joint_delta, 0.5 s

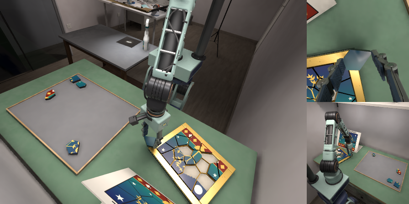R joints -27 39 -6 109 7 32 31, 462 184 79, 0 0 -100, -23 -97 0, 61. Torso joints 405. Base. Camera 754 327 628, -62 -33 -71, -56 82 11

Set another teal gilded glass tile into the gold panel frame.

R372513522491478497555494 B500500500
